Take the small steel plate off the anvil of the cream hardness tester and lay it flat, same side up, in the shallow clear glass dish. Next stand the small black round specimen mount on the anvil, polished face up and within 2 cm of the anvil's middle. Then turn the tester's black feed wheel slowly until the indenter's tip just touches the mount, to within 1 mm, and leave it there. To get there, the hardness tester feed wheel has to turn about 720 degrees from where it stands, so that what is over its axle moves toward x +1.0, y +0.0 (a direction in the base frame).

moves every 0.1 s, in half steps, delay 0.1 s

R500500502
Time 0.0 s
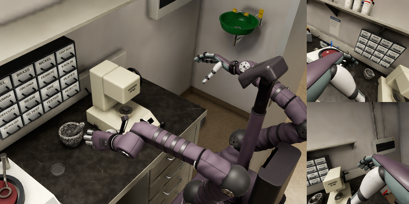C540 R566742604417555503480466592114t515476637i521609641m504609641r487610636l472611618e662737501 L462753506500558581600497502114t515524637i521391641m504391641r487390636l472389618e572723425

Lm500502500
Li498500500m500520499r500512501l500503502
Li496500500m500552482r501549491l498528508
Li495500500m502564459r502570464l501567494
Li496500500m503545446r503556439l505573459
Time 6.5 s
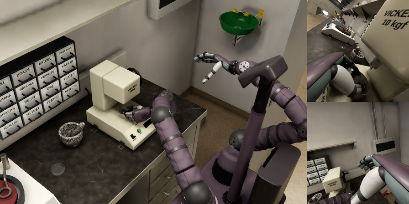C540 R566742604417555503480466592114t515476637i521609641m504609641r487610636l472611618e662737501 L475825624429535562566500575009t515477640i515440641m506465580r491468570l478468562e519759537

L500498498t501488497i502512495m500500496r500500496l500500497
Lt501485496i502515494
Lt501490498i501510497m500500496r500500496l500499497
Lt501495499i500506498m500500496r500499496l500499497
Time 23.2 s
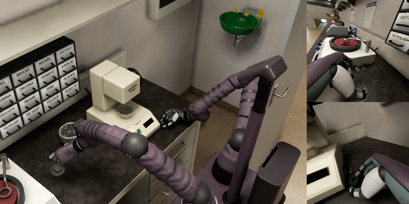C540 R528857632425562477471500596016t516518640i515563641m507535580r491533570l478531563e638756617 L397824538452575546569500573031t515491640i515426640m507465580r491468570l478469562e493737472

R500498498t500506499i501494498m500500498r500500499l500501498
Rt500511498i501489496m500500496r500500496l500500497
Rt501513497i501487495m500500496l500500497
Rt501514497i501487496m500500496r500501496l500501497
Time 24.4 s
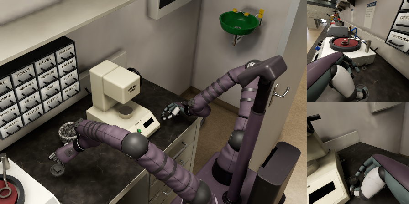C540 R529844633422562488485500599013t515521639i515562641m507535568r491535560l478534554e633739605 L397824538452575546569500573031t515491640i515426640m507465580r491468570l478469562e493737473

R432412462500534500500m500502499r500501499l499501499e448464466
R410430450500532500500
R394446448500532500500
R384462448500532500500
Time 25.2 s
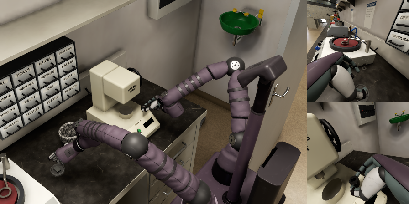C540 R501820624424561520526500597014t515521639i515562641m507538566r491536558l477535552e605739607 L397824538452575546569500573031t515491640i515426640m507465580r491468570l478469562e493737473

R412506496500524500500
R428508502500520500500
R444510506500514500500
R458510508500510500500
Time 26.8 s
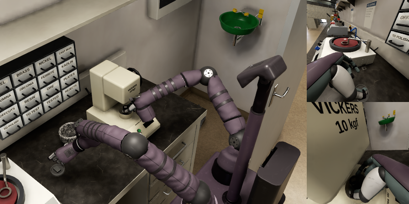C540 R475823625430562537547500588025t515513640i515571641m507536570r491535561l477533555e578754609 L397824538452575546569500573031t515491640i515426640m507465580r491468570l478469562e493737472

Rm500500505r500499505l500500504
Rm500500504l500500503
hold
Rr500500501
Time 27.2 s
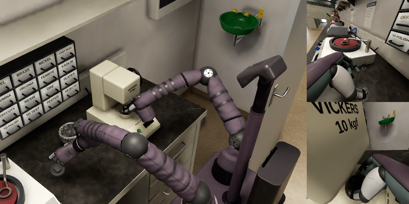C540 R475823625430562537547500588026t515512639i515571641m507535578r491532569l478532561e578754609 L397824538452575546569500573031t515491640i515426640m507465580r491468570l478469562e493737472

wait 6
R520494496500496500500
R536488496498494502500
R556482504496490504500
R566480518494486504500t500505500i500494500
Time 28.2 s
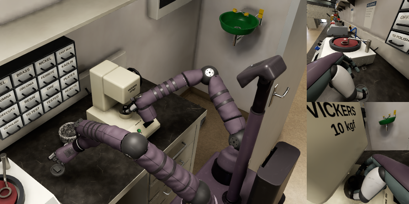C540 R476823624430562536546500589026t515512640i515571641m507535580r491532570l478532562e581753609 L397824538452575546569500573031t515491640i515426640m507465580r491468570l478469562e493737472

R574476542492482504500e610460512
R576472566492482506500t500504500i500495500
R574466588492482506500t500501500i500498499
R568458600492482506500t500504499i501494498m500500499r500500499l500500499
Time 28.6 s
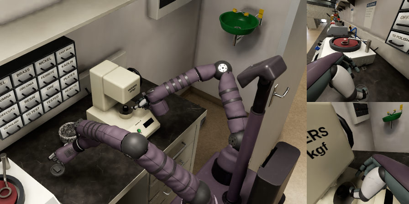C540 R489819629425561527538506592018t515517640i515565641m507535580r491532570l478532562e598745611 L397824538452575546569500573031t515491640i515426640m507465580r491468570l478469562e493737472

R558450606494482504500t500502500i500499500m500500501r501500500l500499500
R548442608494482504500t500503500i500497500m500500499r500500499e588472478
R538436608494482504500t500500501i500503501m500500501r500500501l500500501e572484484
R530430606492484506500
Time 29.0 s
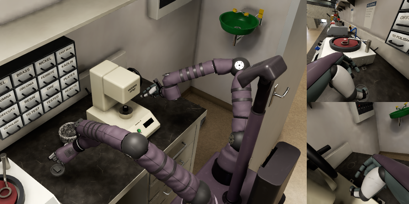C540 R499812646421559516528510596014t515520639i515562640m507535579r492532570l478531562e616738606 L397824538452575546569500573031t515491640i515426640m507465580r491468570l478469562e493737472

R520428596494484506500t500499500
R512430586494486506500
R506432574496486506500
R498432566496484506500
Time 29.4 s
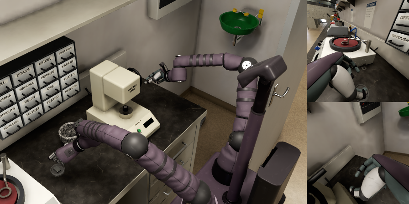C540 R503800663419558506518515597015t515519640i515565641m507535580r491532570l478532563e625737605 L397824538452575546569500573031t515491640i515426640m507465580r491468570l478469562e493737472

R488430556494482506500
R478428548492478508500
R464426532490474508500
R452430516490472510500
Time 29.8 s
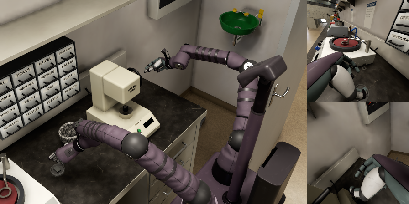C540 R501788673417555496508519598015t515519640i515565641m507535580r491532570l478532563e629746612 L397824538452575546569500573031t515491640i515426640m507465580r491468570l478469562e493737472

R452448498490472510500
R460468488492476508500
R476486488
hold
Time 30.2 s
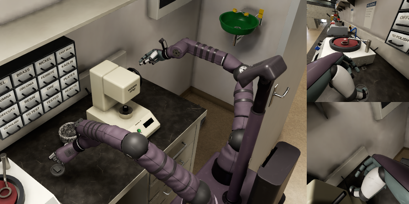C540 R493779674416550479492525596015t515519640i515565641m507535580r491532570l478532563e625759621 L397824538452575546569500573031t515491640i515426640m507465580r491468570l478469562e493737472

hold
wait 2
R502498498
hold
R500496496
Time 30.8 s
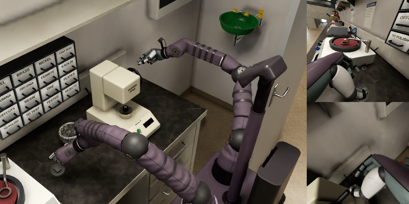C540 R492778673416549477489526596015t515519640i515565641m507535580r491532570l478532563e624760622 L397824538452575546569500573031t515491640i515426640m507465580r491468570l478469562e493737472

hold
hold
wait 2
Rt517506501i500514502m499500507r500500501
Rt547531492i501543500m498512539r499500522l500499507
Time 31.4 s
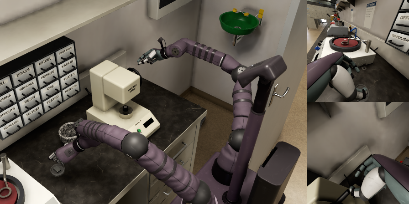C540 R492778673416549477489526596015t515519640i515565641m507535580r491532570l478532563e624760622 L397824538452575546569500573031t515491640i515426640m507465580r491468570l478469562e493737472

Rt558556474i507569486m497565563r496527558l495507535
Rt537571456i510568474m498620534r492591559l484552555
Rt495569451i509540478m500615489r492623513l480597526
Rt484542468m501563470r495591478l488590492
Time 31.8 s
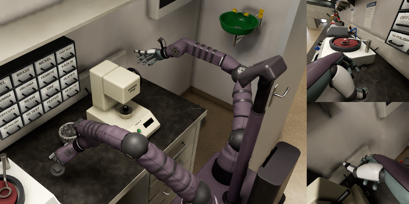C540 R492778673416549477489526596031t579576614i522638629m503606647r487568635l470544606e624760622 L397824538452575546569500573031t515491640i515426640m507465580r491468570l478469562e493737472

Rt493515487i502508492m501513490r500525486l497545479
R502498496t501498501i496493506m500489509r500500499l500512490
Rt499481512i489456527m499439526r501473516l501493506
Rt485465516i489419531m500388499r505412510l507448521
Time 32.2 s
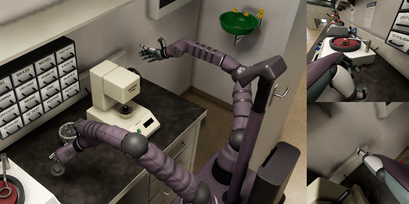C540 R492778673416549477489526596030t567615584i526655615m504665622r482652620l457632600e624760622 L397824538452575546569500573031t515491640i515426640m507465580r491468570l478469562e493737472

Rt468453508i495407512m502395455r508388465l516407496
Rt463451493i500441499m503442441r507423438l517418459
Rt468449490i502476497r503476446l507459450
Rt469450489i501491499l504493469
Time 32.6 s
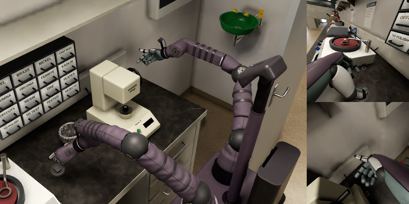C540 R492778673416549477489526596000t556599601i513560645m506538595r490534592l473538595e624760622 L397824538452575546569500573031t515491640i515426640m507465580r491468570l478469562e493737472

Rt469449488m500499497l502500489
R500498496t469448487i501492499m500499497l501501495
R494498490t470448486i502492500
R488500480t487443481i501495500m500499497l500500499
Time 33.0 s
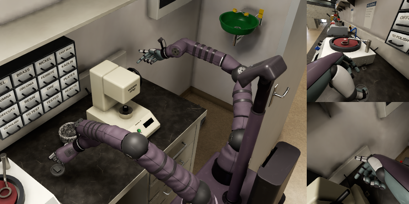C540 R492778673416549477489526596000t538604608i513557645m506535584r491532570l478532564e624760622 L397824538452575546569500573031t515491640i515426640m507465580r491468570l478469562e493737472

R480500470t488460498i501493498m500500498
R476500466t494490498i501493498m500500498
R474500464t496496499m500501498
R476500466t498498499
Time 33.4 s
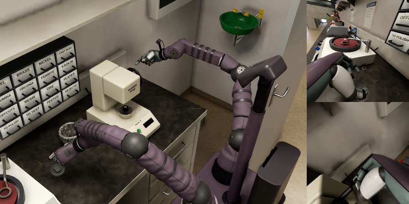C540 R489778669416549477489526596000t524547589i515548644m506534581r491532570l478532563e622758621 L397824538452575546569500573031t515491640i515426640m507465580r491468570l478469562e493737472

R478502470
R480500472t500499499
R482500474
R484500476
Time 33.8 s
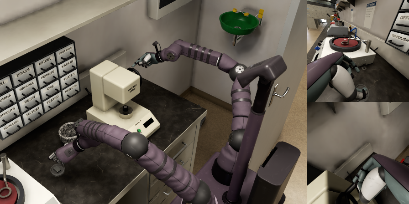C540 R484779664416549477489526596000t522546589i515546644m506535580r491532570l478532563e620756620 L397824538452575546569500573031t515491640i515426640m507465580r491468570l478469562e493737472

R490498482
hold
Rt500500499
Rt500500499
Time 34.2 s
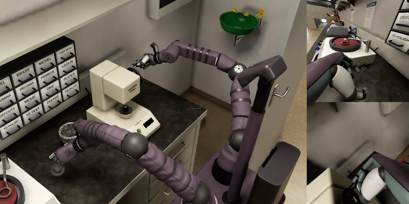C540 R482779661416549477489526596000t522546589i515546644m506535580r491532570l478532563e618755619 L397824538452575546569500573031t515491640i515426640m507465580r491468570l478469562e493737472

Rt500500499
Rt500500499
R500502500t500500499
R498506500t500500499
R496514502t500500499
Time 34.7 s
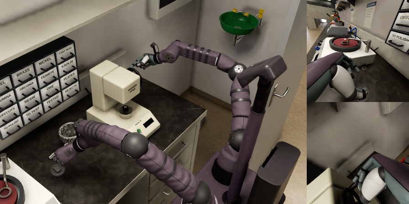C540 R482779661416549477489526596000t522546589i515546644m506535579r491532570l478532563e618755619 L397824538452575546569500573031t515491640i515426640m507465580r491468570l478469562e493737472

R496520502t500500499
R498528502t500500499
R500536498t500500499
R504542496t500500499i500500499
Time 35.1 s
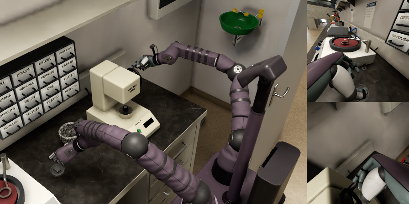C540 R481782662416549477489526596000t522546589i515546644m506535579r491532570l478532563e618757620 L397824538452575546569500573031t515491640i515426640m507465580r491468570l478469562e493737472

R508546494t500500499
R512544490t500500499i500500499
R518544486t500500499i500500499
R522538482t500500499i499501500
